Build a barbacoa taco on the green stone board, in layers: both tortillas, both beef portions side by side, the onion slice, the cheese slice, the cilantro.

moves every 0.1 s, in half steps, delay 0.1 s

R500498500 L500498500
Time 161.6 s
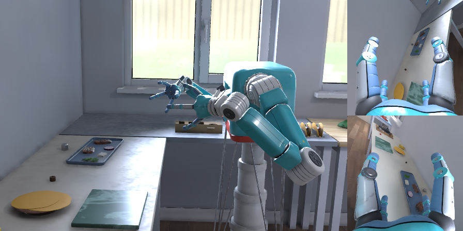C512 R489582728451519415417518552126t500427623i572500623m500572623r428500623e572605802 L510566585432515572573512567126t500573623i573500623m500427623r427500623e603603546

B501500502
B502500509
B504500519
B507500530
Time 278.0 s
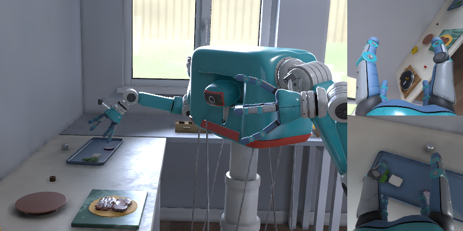C512 R417617692435574486537547580116t500435626i584500618m500564626r416500618e523587707 L540546474405515527529512595126t500573623i573500623m500427623r427500623e623597488

Rt500492497i509500493r489500492
Rt500497499i506500495r493500494
Rt500504500i506500495m500496500
R502500507503494497500t500512500m500488500
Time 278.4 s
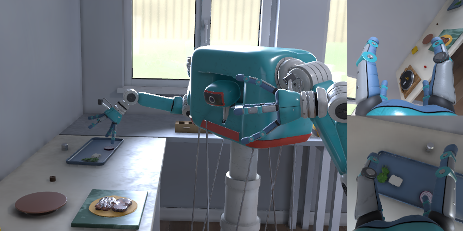C512 R417617692435574486537547580126t500428623i591500613m500571623r406500610e523587707 L540546474405515527529512595126t500573623i573500623m500427623r427500623e623597488

R505502514506488491500t500512500m500488500r498500499
R507506522510482484500t500510499m500489499
R507510529513476481500t500507500m500489500
R507510531515472481500t500506500m500488500
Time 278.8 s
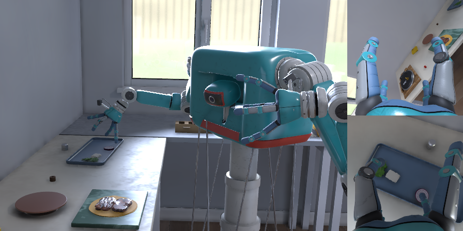C512 R418619696445582484530538587101t500442623i596500609m500556623r403500608e520581712 L540546474405515527529512595126t500573623i573500623m500427623r427500623e623597488

R507510531515472479500t500505500m500488500
R509510531515472479500t500506500m500488498
R507512529515474479500t500507499m500488494
R508514527515474479500t500508500m500489493
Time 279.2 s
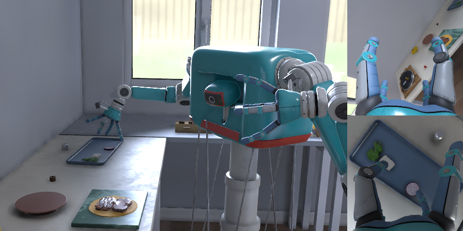C512 R421622703461591484516524596078t500449623i596500609m500541621r404500608e513573716 L540546474405515527529512595126t500573623i573500623m500427623r427500623e623597488

R506516526515472479500t500508500m500494495
R506520524515472479500t500508498m500497497
R505522520515474479500t500509494
R504524517515474479500t500507495
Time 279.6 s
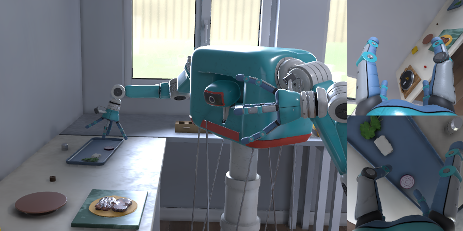C512 R422627708479597488498511599061t500460621i596500609m500534616r404500608e506568717 L540546474405515527529512595126t500573623i573500623m500427623r427500623e623597488

R504526517515472481500t500506501i499500501m500492497r501500501
R504526517515474481500t500499501i500500499m500500499r500500499
R504526515513476481500t500502497m500500499
R503520511510480484500t500506495i499500500m500495498r501500501
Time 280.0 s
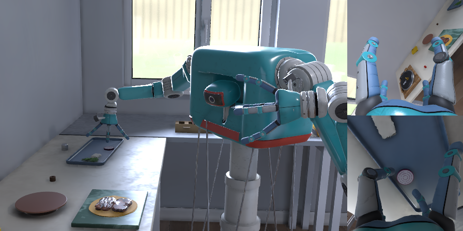C512 R424633712497600497478502598054t500465618i594500611m500532614r406500610e498567715 L540546474405515527529512595126t500573623i573500623m500427623r427500623e623597488

R502512509509486490500t500501497i503500497m500503501r497500497
R501504504t500499498i503500497r497500497
Rt500498499i503500497
R500498500500500500500i503500497
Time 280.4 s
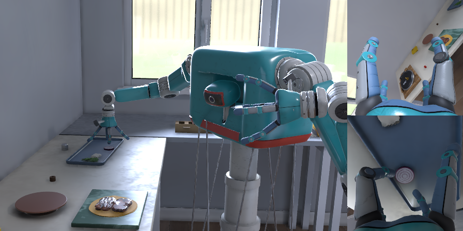C512 R424635713500600500474500597055t500465615i593500612m500534615r406500610e495567714 L540546474405515527529512595126t500573623i573500623m500427623r427500623e623597488

Rr498500498
R500500500
R502514499r498500498
R504528499
R502534500500498500500
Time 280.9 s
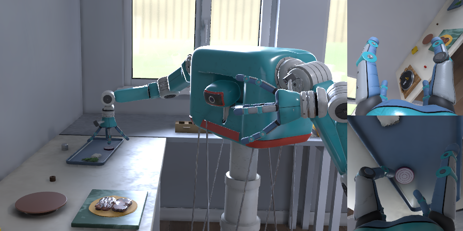C512 R424637713500600500474500596055t500466615i592500612m500535615r407500611e495568713 L540546474405515527529512595126t500573623i573500623m500427623r427500623e623597488

R500530500r498500498
R502524500
R502516500
Rr498500498
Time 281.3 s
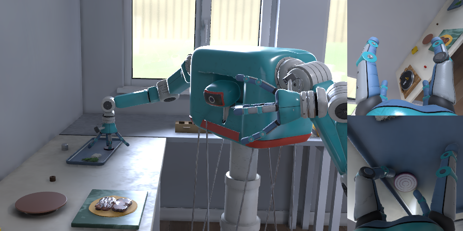C512 R424643713500600500473500596055t500466615i592500612m500535615r408500612e494571711 L540546474405515527529512595126t500573623i573500623m500427623r427500623e623596488

hold
Rr496500496
hold
R500502500t500499501
R500504500
R500506500
hold
Rt500498501
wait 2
R500506500t500503498m500496497
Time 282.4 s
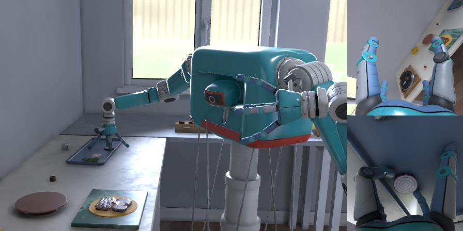C512 R424644713500600500473500596055t500466614i592500612m500535615r408500612e494571711 L541546474405515527529512595126t500573623i573500623m500427623r427500623e623597488

Rt500503500i503500497m500495499r497500497
R500506500t500503499i501500499r499500499
R501504502t500502500m500497500
R501506502i501500500r499500500
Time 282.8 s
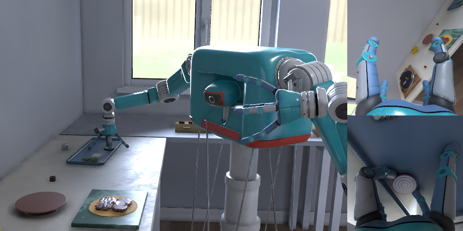C512 R424644713500600500473500596048t500468613i591500613m500530613r409500613e494571710 L540546474405515527529512595126t500573623i573500623m500427623r427500623e623597488

hold
Rt500501500i501500499m500499499r499500499
Ri499500501r501500501
Rt500502499i497500502r503500502
Rt500503498i498500502m500497498r502500502
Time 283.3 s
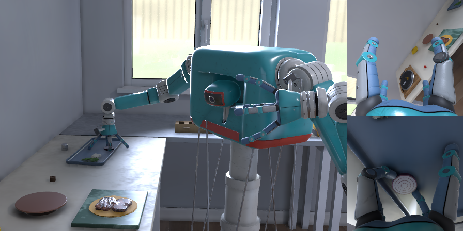C512 R424644713500600500473500596047t500469612i591500613m500530612r409500613e494571710 L540546474405515527529512595126t500573623i573500623m500427623r427500623e623597488

Ri499500500r501500500
Ri498500501r501500500
Ri498500501
Ri496500503r502500501
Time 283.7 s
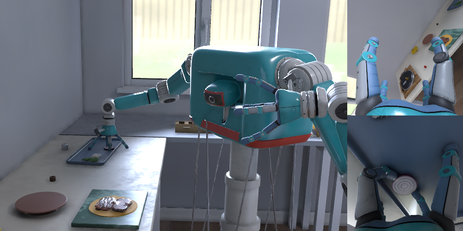C512 R424645713500600500473500596045t500470611i591500613m500529611r411500614e494572710 L540546474405515527529512595126t500573623i573500623m500427623r427500623e623597488

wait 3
R502498500t500501500i498500501m500499500r499500500
R502492500i499500500r498500499
R502484500i501500500
R500468500m500499500r498500499
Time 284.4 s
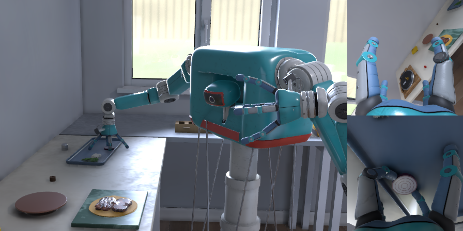C512 R424644713500600500473500596045t500470611i590500613m500529611r410500614e494571711 L540546474405515527529512595126t500573623i573500623m500427623r427500623e623597488

R500456500
R500456500r499500499
R500464500i501500499r498500498
R500478500
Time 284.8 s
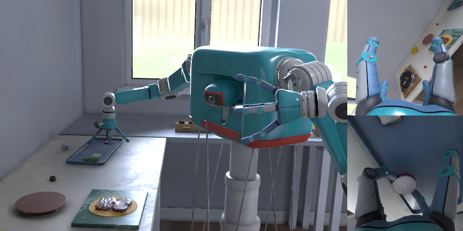C512 R424635713500600500473500596045t500470611i592500612m500529611r410500614e495567713 L540546474405515527529512595126t500573623i573500623m500427623r427500623e623596488

hold
Ri499500500
Ri499500500
R500494498
R504480483
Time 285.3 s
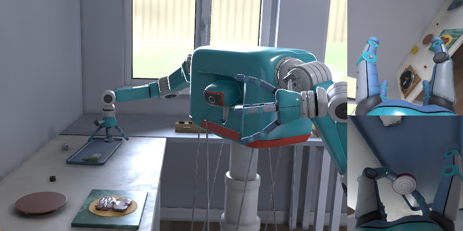C512 R424634713500600500473500596045t500470611i591500612m500529611r410500614e495567714 L540546474405515527529512595126t500573623i573500623m500427623r427500623e623597488

R507466463e505484512
R512456435i501500500
R517456414
R518470399
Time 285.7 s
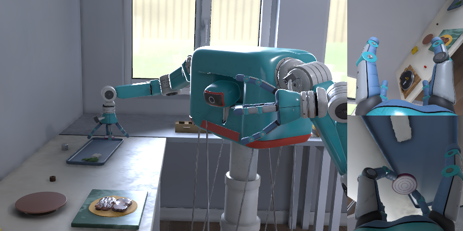C512 R427626700500600500473500596045t500470611i593500611m500529611r410500614e497564716 L540546474405515527529512595126t500573623i573500623m500427623r427500623e623597488

R520486394
R519496389498500500500
R521498390
R521498390
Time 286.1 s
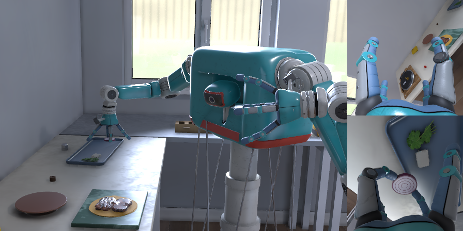C512 R431625677500600500473500596045t500470611i592500612m500529611r410500614e494568712 L540546474405515527529512595126t500573623i573500623m500427623r427500623e623597488

R521498390
R519498389
R521498390
R521498390
